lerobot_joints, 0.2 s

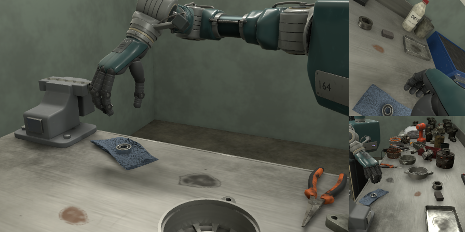R joints 88 67 -77 124 -108 70 -141, 496 -171 110, 1 0 -100, 94 34 1, 55, tips 15 12 124, 21 82 126, 4 82 125, -13 83 122, -27 85 110. Torso joints 649. Camera 627 507 327, -32 -89 -33, -94 34 0
{"j1.pos": 88.1, "j2.pos": 67.0, "j3.pos": -76.9, "j4.pos": 123.5, "j5.pos": -107.6, "j6.pos": 70.2, "j7.pos": -140.6, "grip.pos": 57, "thumb_x.pos": 14.8, "thumb_y.pos": 12.3, "thumb_z.pos": 124.5, "index_x.pos": 21.3, "index_y.pos": 82.0, "index_z.pos": 125.5, "middle_x.pos": 4.0, "middle_y.pos": 82.0, "middle_z.pos": 125.2, "ring_x.pos": -12.8, "ring_y.pos": 82.8, "ring_z.pos": 121.6, "little_x.pos": -27.4, "little_y.pos": 84.7, "little_z.pos": 109.6, "t1.pos": 649.0}

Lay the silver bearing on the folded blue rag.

{"j1.pos": 92.0, "j2.pos": 66.6, "j3.pos": -77.7, "j4.pos": 122.7, "j5.pos": -104.5, "j6.pos": 71.8, "j7.pos": -141.2, "grip.pos": 60, "thumb_x.pos": 14.9, "thumb_y.pos": 10.7, "thumb_z.pos": 124.4, "index_x.pos": 21.3, "index_y.pos": 83.4, "index_z.pos": 125.5, "middle_x.pos": 4.0, "middle_y.pos": 83.5, "middle_z.pos": 125.2, "ring_x.pos": -12.7, "ring_y.pos": 84.3, "ring_z.pos": 121.6, "little_x.pos": -27.2, "little_y.pos": 85.1, "little_z.pos": 109.6, "t1.pos": 647.9}
